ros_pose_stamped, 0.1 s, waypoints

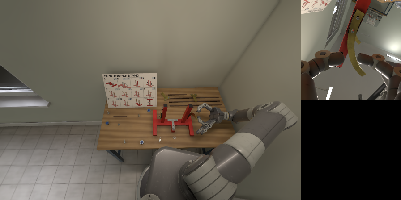R 479 -57 183, -18 98 6, -94 -16 -32, 22, tips 0 -24 158, 30 122 159, 0 21 160, -30 125 157. Base. Camera 9 172 980, 54 12 -83, 22 -98 0
pose: {position: {x: 0.4788, y: -0.0574, z: 0.1827}, orientation: {x: -0.592, y: 0.347, z: 0.478, w: 0.549}}
gripper: {position: 0.0221}
thumb: {thumb_x: 0.0000, thumb_y: -0.0239, thumb_z: 0.1575}
index: {index_x: 0.0303, index_y: 0.1221, index_z: 0.1594}
middle: {middle_x: 0.0000, middle_y: 0.0215, middle_z: 0.1598}
ring: {ring_x: -0.0303, ring_y: 0.1246, ring_z: 0.1570}
base: {forward: 0.0000, left: 0.0000, turn_left: 0.000}

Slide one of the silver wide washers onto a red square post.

pose: {position: {x: 0.4836, y: -0.0604, z: 0.1867}, orientation: {x: -0.641, y: 0.315, z: 0.435, w: 0.549}}
gripper: {position: 0.0317}
thumb: {thumb_x: 0.0000, thumb_y: -0.0283, thumb_z: 0.1576}
index: {index_x: 0.0303, index_y: 0.1257, index_z: 0.1563}
middle: {middle_x: 0.0000, middle_y: 0.0263, middle_z: 0.1598}
ring: {ring_x: -0.0303, ring_y: 0.1237, ring_z: 0.1574}
base: {forward: 0.0001, left: 0.0000, turn_left: 0.000}
